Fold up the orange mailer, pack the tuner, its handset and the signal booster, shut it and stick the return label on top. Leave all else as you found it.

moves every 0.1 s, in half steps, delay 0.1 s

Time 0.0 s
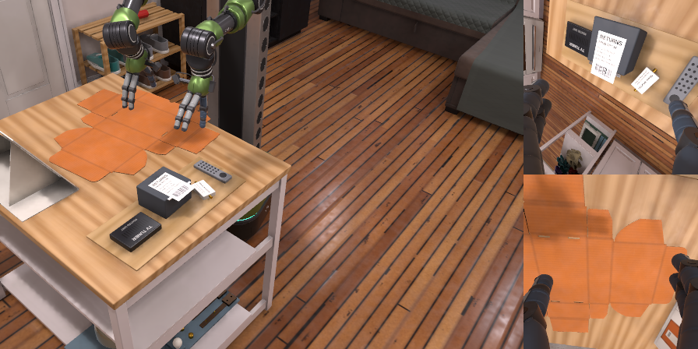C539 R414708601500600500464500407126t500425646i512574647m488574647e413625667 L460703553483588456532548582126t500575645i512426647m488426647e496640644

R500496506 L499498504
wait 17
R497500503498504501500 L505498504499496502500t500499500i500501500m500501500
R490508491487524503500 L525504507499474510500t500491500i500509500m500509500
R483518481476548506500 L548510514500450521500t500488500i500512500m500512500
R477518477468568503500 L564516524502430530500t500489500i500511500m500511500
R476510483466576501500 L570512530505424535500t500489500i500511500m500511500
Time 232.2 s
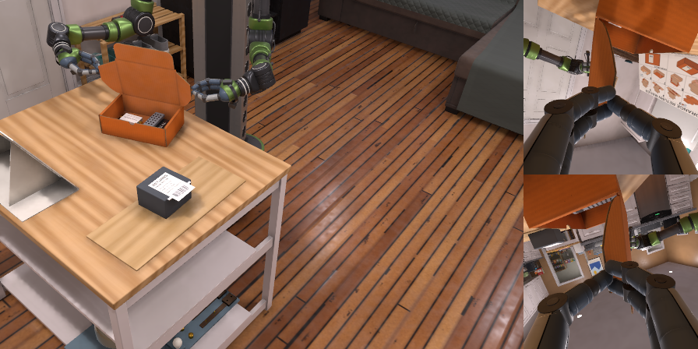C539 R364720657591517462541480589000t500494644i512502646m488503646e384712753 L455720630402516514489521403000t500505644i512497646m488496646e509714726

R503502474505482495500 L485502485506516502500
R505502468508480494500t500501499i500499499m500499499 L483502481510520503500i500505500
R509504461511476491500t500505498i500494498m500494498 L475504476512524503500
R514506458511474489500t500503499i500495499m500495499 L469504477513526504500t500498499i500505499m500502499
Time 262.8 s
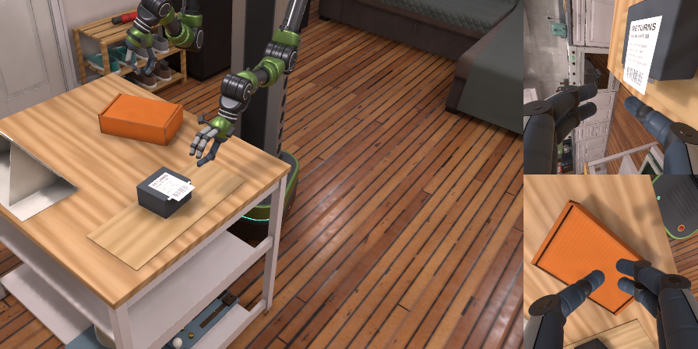C539 R406713649500600500586500551013t500485646i512514647m488514647e439713722 L466724542450537422520593531030t500524646i512477647m488477647e526698658

L505498504
R504500501 L509500505
hold
hold
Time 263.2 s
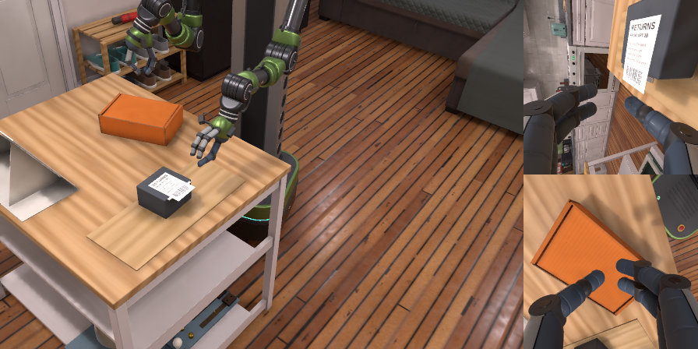C539 R407713649500600500586500551013t500485646i512514647m488514647e439713722 L467724542450537422520593531030t500524646i512477647m488477647e527698658

R501498502 L501498502
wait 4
L503496503
hold
hold
L501498502
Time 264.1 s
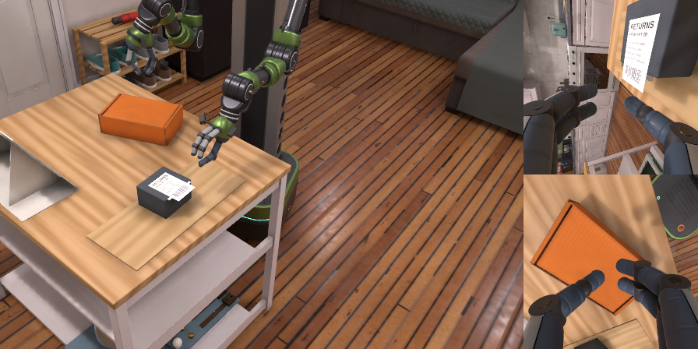C539 R407713649500600500586500551013t500485646i512514647m488514647e439713722 L467724542450537422520593531030t500524646i512477647m488477647e527699659

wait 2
L497528495493500504500
L494558490485500510500
L494584486477500514500
L492584483475500514500
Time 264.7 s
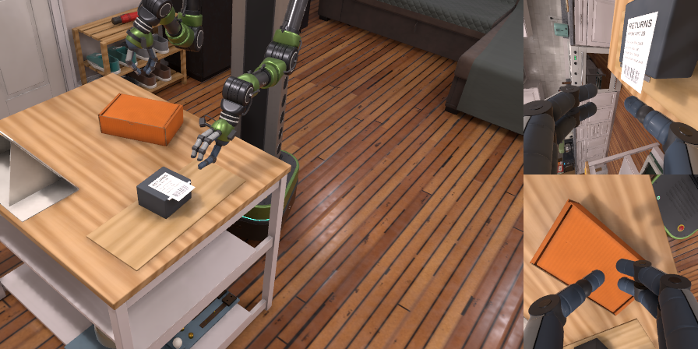C539 R407713649500600500586500551013t500485646i512514647m488514647e439713722 L466728541449534421518594528030t500524646i512477647m488477647e527699659

L489572478480498513500
L485556473485498508500
L479534465
L475520462
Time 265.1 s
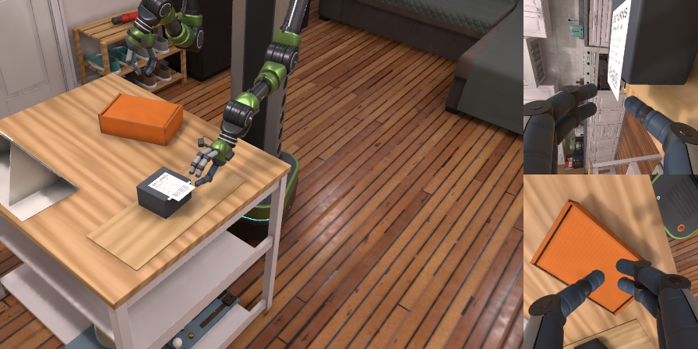C539 R407713649500600500586500551013t500485646i512514647m488514647e439713722 L465740537448520417510598517030t500524646i512477647m488477647e527699659

L477510464
L482504474500500500500
L490500485
hold
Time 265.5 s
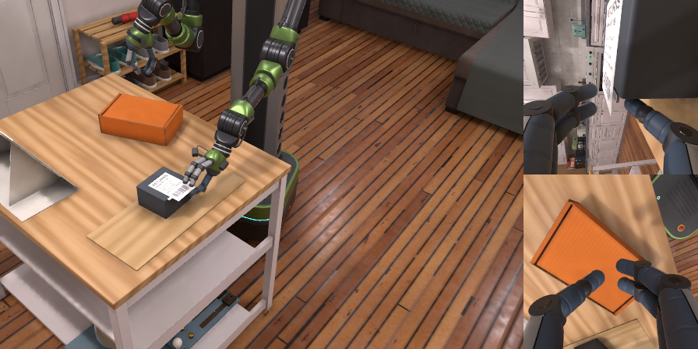C539 R407713649500600500586500551013t500485646i512514647m488514647e439713722 L461743531448518417510598515030t500524646i512477647m488477647e523692651

hold
hold
hold
Lt500494500i500505500m500505500
hold
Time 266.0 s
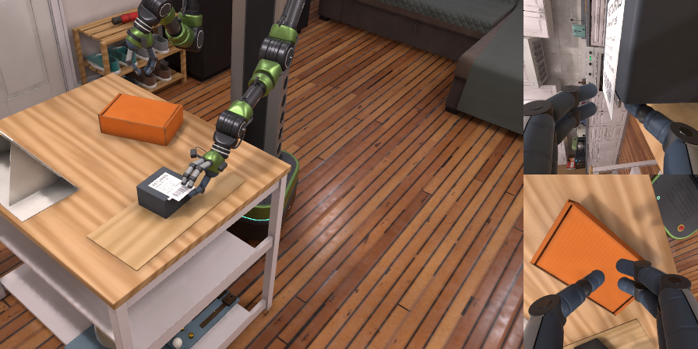C539 R407713649500600500586500551013t500485646i512514647m488514647e439713722 L460743530448518417510598515030t500524646i512477647m488477647e522691649

Li500505500m500505500
Lt500494500i500505500m500505500
Lt500494500i500505500m500505500
Lt500494500i500505500m500505500
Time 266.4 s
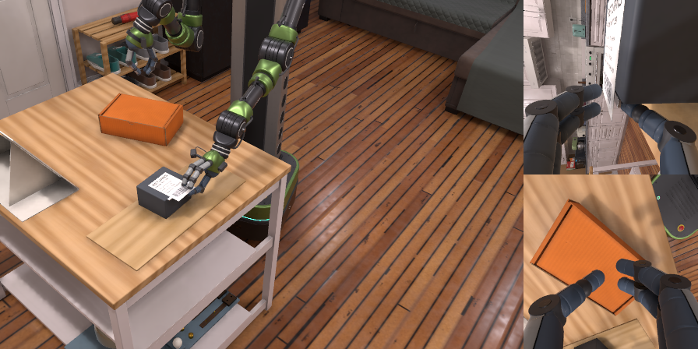C539 R407713649500600500586500551013t500485646i512514647m488514647e439713722 L460743530448518417510598515018t500518646i512482647m488483647e522691649

Lt500494500i500505500m500505500
Lt500494500i500505500m500505500
Lt500494500i500505500m500505500
L501498502t500495500i500505500m500505500
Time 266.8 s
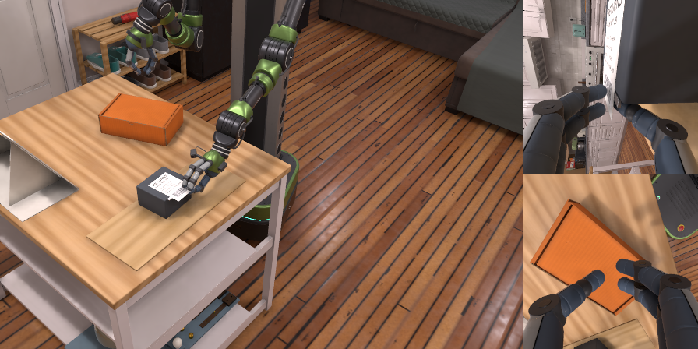C539 R407713649500600500586500551013t500485646i512514647m488514647e439713722 L460743530448518417510598515005t500510646i512488647m488488647e522691649

Li500505500m500505500
Li500501500m500503500
L501496502t500496498i500503498m500503498
L501490502t500492496i500505497m500505497
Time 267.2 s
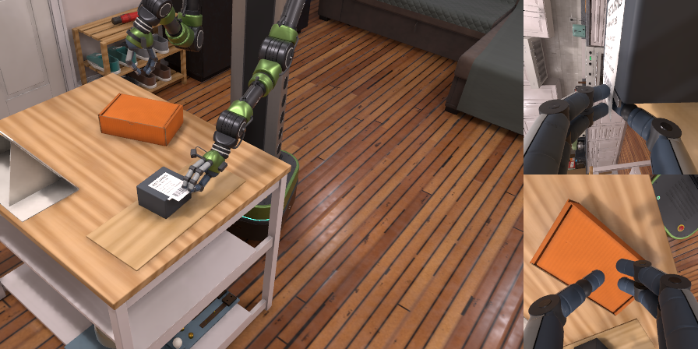C539 R407713649500600500586500551013t500485646i512514647m488514647e439713722 L460743530448518417510598515000t500507646i512491648m488492648e522691650

L501480502t500490495i500507497m500506497
L501468502m500507497
L501454502
L501440502m500508497
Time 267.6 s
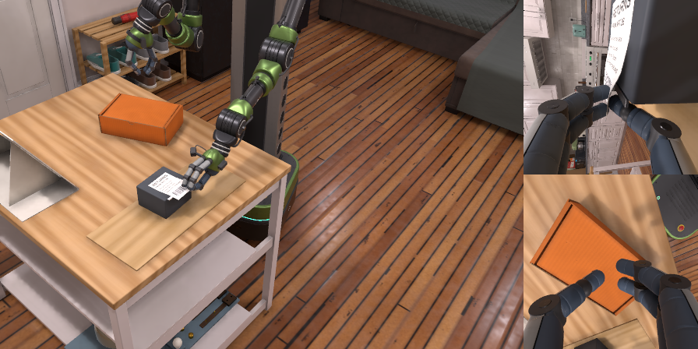C539 R407713649500600500586500551013t500485646i512514647m488514647e439713722 L460741530448518417510598515000t500506645i512492646m488491647e523692650

L501428502
L501418502
L499428502m500507497
L500452500
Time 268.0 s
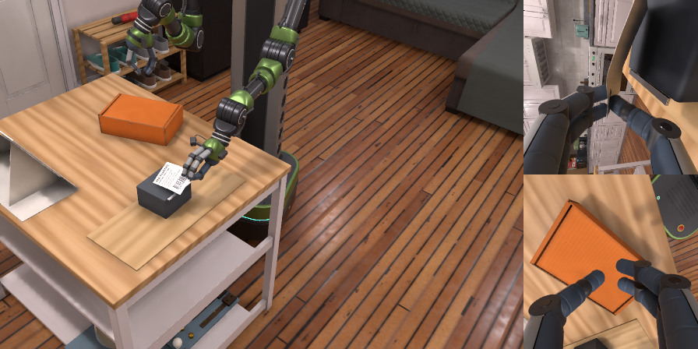C539 R407713649500600500586500551013t500485646i512514647m488514647e439713722 L460730530448518417510598515000t500505645i512492646m488492646e524694652

hold
hold
hold
L501498502
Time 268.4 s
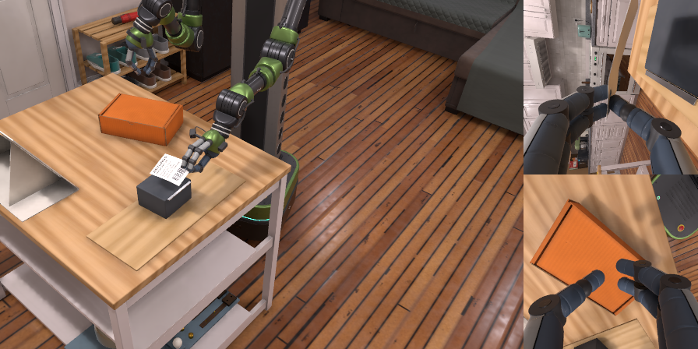C539 R407713649500600500586500551013t500485646i512514647m488514647e439713722 L460725530448518417510598515000t500505645i512492646m488492646e524694653

L498494506500502500500
L478470519501508496500
L450448536504518493500
L419448560506528487500
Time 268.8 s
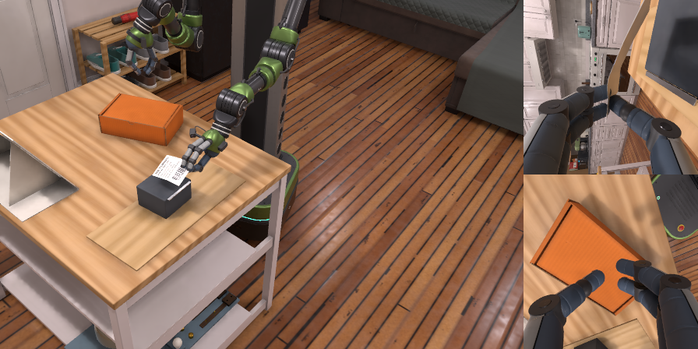C539 R407713649500600500586500551013t500485646i512514647m488514647e439713722 L459724531447519417511598516000t500505645i512492646m488492646e524694653

L396468581509538484500
L387488599510542480500
L387496607510546480500
L391500615510548480500
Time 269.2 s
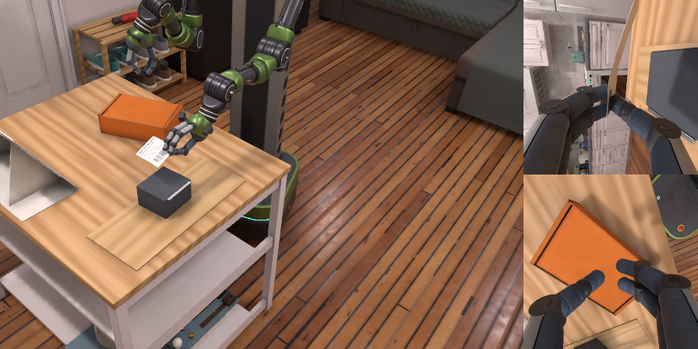C539 R407713649500600500586500551013t500485646i512514647m488514647e439713722 L444718543434527430522596517000t500505645i512492646m488492646e519693654

L396500618510548480500
L403500622510548480500
L408498626509550482500
L415496632509550482500
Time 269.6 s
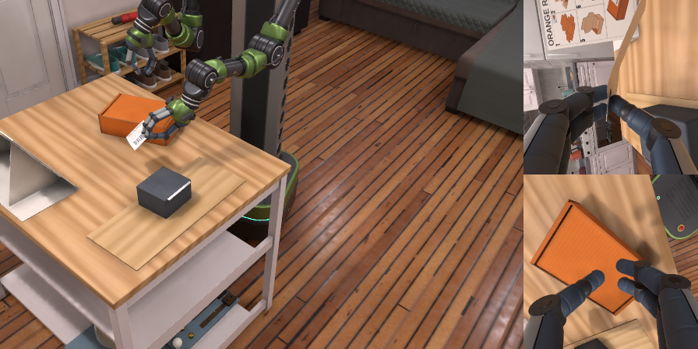C539 R407713649500600500586500551013t500485646i512514647m488514647e439713722 L425718562422539451538592514000t500505645i512492646m488492646e512692657

L422496636509552482500
L429494640507552481500
L437494642509552484500
L442490646509552484500
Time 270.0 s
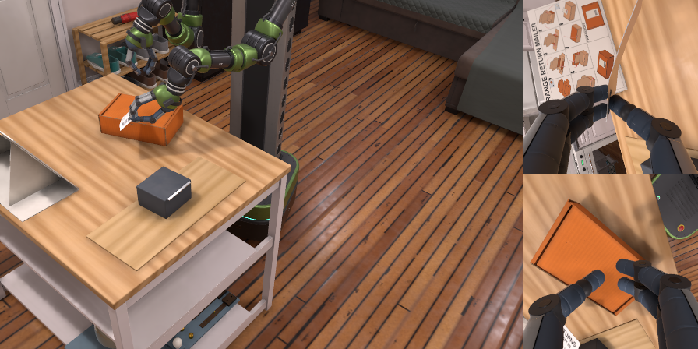C539 R407713649500600500586500551013t500485646i512514647m488514647e439713722 L411718585416550477550586505000t500505645i512492646m488492646e506691660

L450490648509552484500
L458490648509554484500
L467494638508550486500
L481496598507536490500
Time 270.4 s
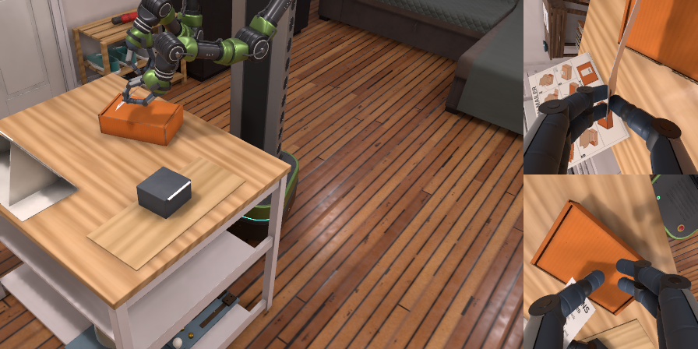C539 R407713649500600500586500551013t500485646i512514647m488514647e439713722 L402717610419559505558581493000t500505645i512492646m488492646e501690665

L493498554504520495500
hold
L503498503
hold
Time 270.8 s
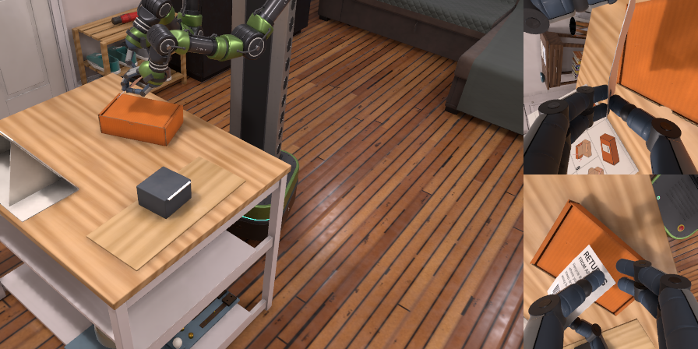C539 R406713649500600500586500551013t500485646i512514647m488514647e439713722 L399717623424562519560579485000t500505645i512492646m488492646e498689667

hold
hold
hold
hold
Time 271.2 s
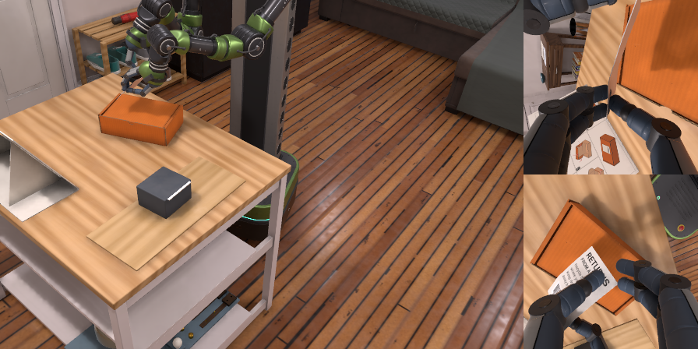C539 R407713649500600500586500551013t500485646i512514647m488514647e439713722 L400717623424562519560579485000t500505645i512492646m488492646e498689667

hold
R503502503499500502500 L501518502
R502508501 L500538506500502500500
R500516494 L507554506
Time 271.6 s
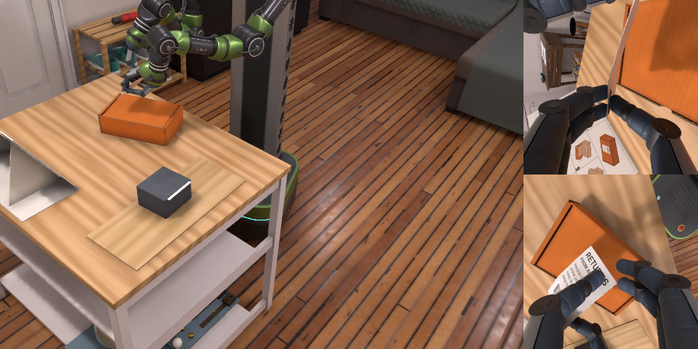C539 R407713649500600500586500551013t500485646i512514647m488514647e439713722 L399718623424562519560579485000t500505645i512492646m488492646e498689667

R498524485 L516556502
R496530476 L526556497
R495536472 L533556493
R494542469 L535552493
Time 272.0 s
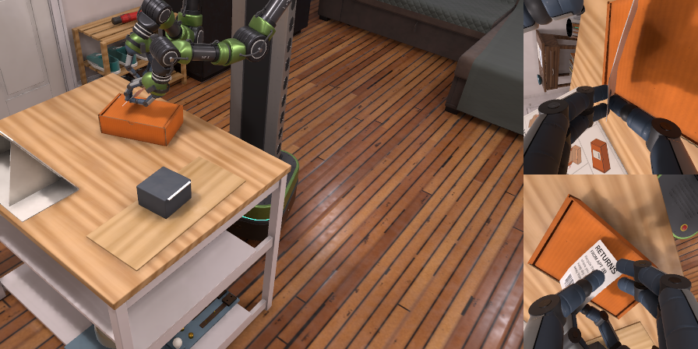C539 R406717646500600500586500551013t500485646i512514647m488514647e439713723 L402728623424562520560579485000t500505645i512492646m488492646e500692668

R494546471 L533544493
R495548474 L528536497
R496546478 L521526498
R498532485 L515516500t500493497i500507497
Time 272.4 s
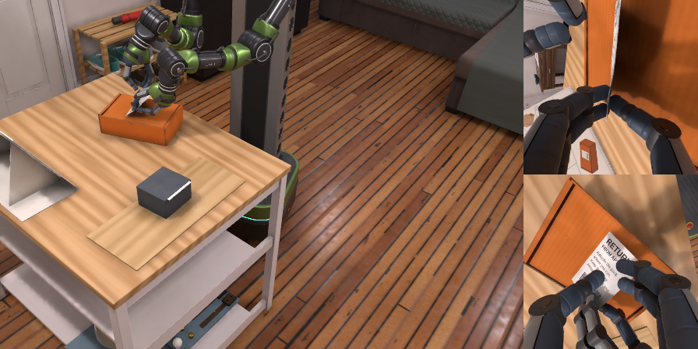C539 R405725641500600500586500551013t500485646i512514647m488514647e439713723 L407736622424562520560579485000t500505645i512492646m488492646e504695669

hold
R501504498
L502498501
hold
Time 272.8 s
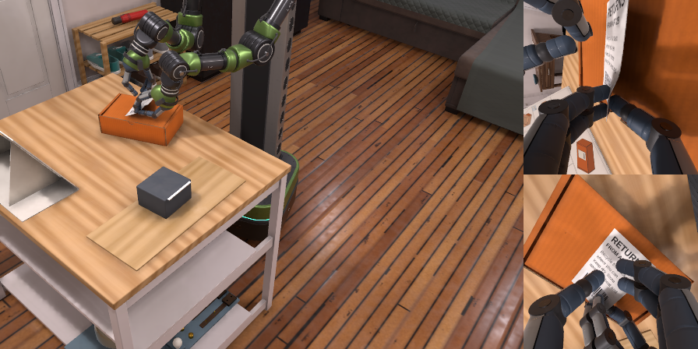C539 R404729640500600500586500552013t500485646i512514647m488514647e439713723 L408737622424562520560579485000t500505645i512492646m488492646e505696670

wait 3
R502498501
hold
hold
R501512496 L506502500t500496499i500503499m500504499
R502526494 L508504500t500501500i500501500m500501500
R500538492 L508504500t500502500i500498500m500498500
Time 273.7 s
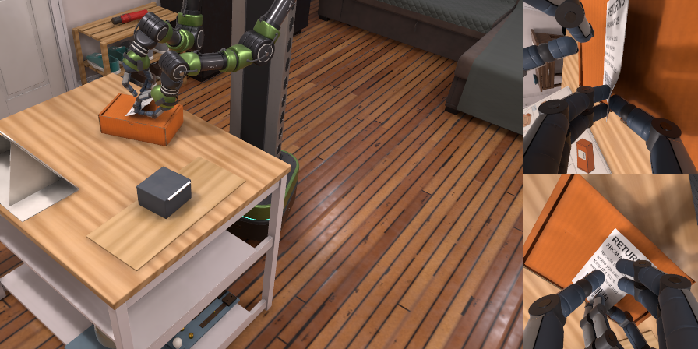C539 R404730639500600500586500551013t500485646i512514647m488514647e439713723 L408737622424562520560579485000t500506645i512492646m488492647e505696670

R500540494 Lt500503500i500497500m500497500
R501538496 Lt500504500i500495500m500495500
R501534498 Lt500509500i500493500m500493500
R502528501 Lt500510500i500496500m500496500
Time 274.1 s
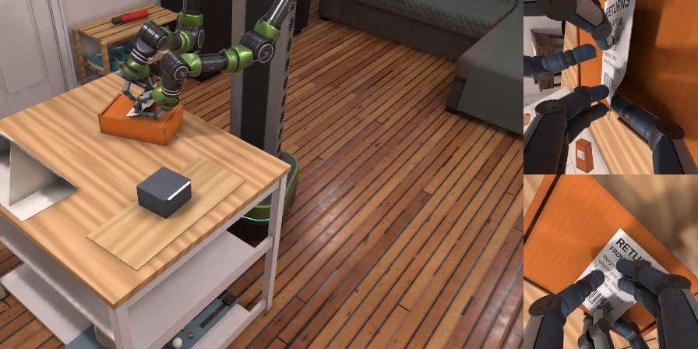C539 R404736638500600500586500551013t500485646i512514647m488514647e440713724 L409738622424562520560579485003t500509645i512489647m488489647e506696670

R502522501 Lt500509500m500497500
R502516501 Lt500506500
R502510501
R501508502
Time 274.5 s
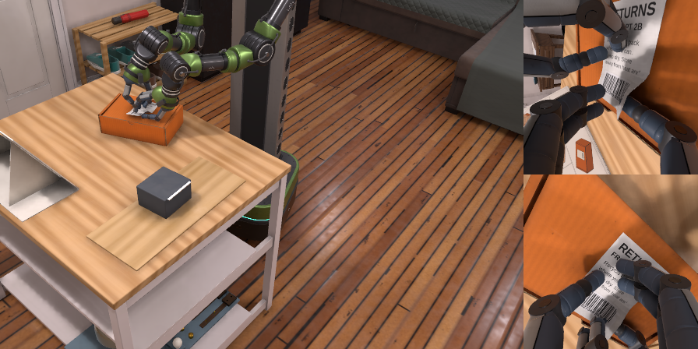C539 R404740638500600500586500552013t500485646i512514647m488514647e440714726 L409738622424562520560579485016t500519645i512486646m488485647e506696670

R501510502
Lt500499500
hold
Lt500498500
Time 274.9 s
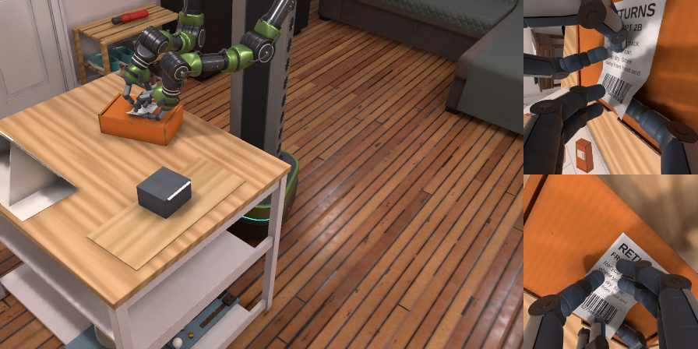C539 R404740638499600499586501552013t500484646i512514646m488514646e440713726 L409738622424562520560579485017t500519645i512486646m488485647e506696670

hold
Lt500498500
Lt500498500
Lt500498500
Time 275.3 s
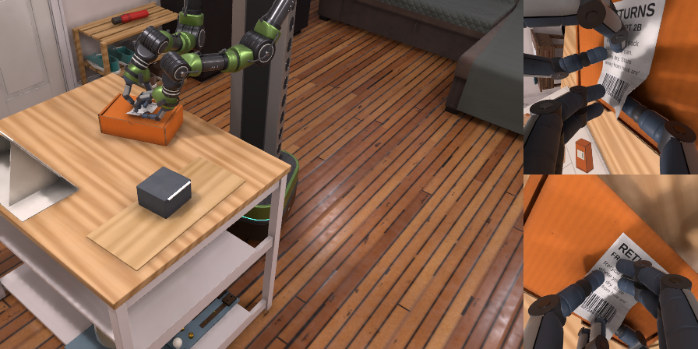C539 R404740638499600499586501552013t500485645i512514646m488514646e440714726 L409738622424562520560579485015t500518645i512486646m488485647e506696670

Lt500498500
Ri500501501 L501498498
hold
hold
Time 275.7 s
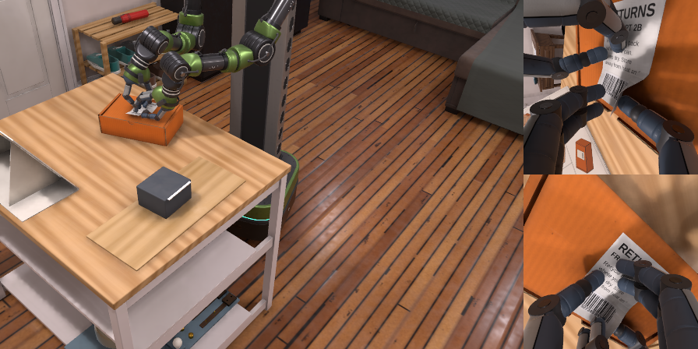C539 R404740638500600499586501552013t500485645i512514646m488514646e440714726 L409738622424562520560579485014t500516646i512486646m488485647e506696670

L501496502477518506500
L503494505455536512500
L504492507432554518500t500498499
L505492505421564521500
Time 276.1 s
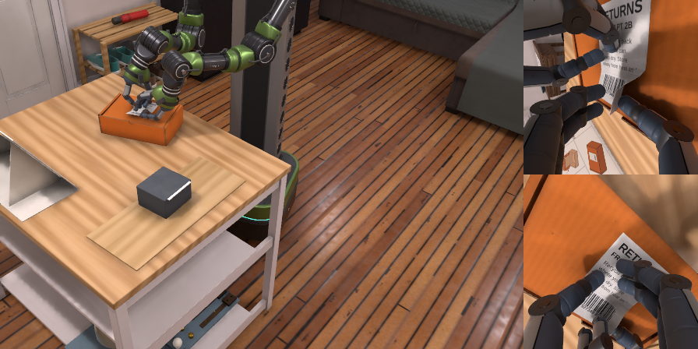C539 R404740638500600500586501552013t500485645i512514646m488514646e440714726 L409737622424562520554577467014t500517646i512486646m488485647e507697671

L507492504415568522500
L506494500413568521500
R501510502m500501501 L507496496417564520500
Ri500501502 L507498491428558519500
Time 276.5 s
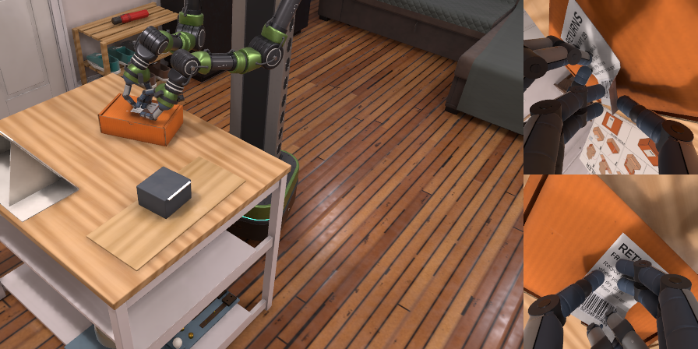C539 R404740638499600499586501551013t500484646i512514646m488514646e440714726 L410737623424562520522554419013t500515645i512486646m488485647e514704679

Ri500502502 L504496487450540515500
L499494481
L495492474t500502501
L494490469
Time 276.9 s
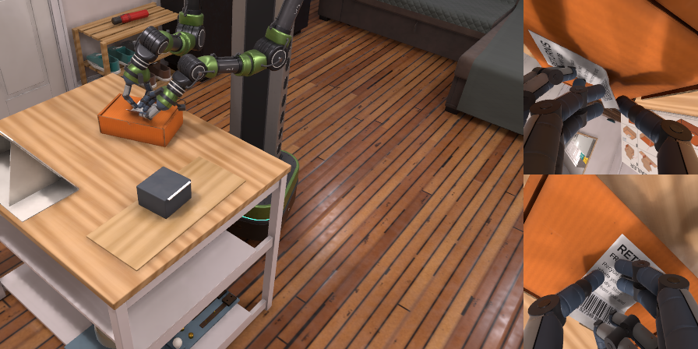C539 R404740637499600499586501551012t500484646i512512646m488513646e440713725 L410737621424562520499530405011t500513645i512486646m488485647e518707682

Ri500505502m500503501 L497490474t500503501
hold
Ri500506502 Lt500503500
Ri500507502m500504501 L502492494
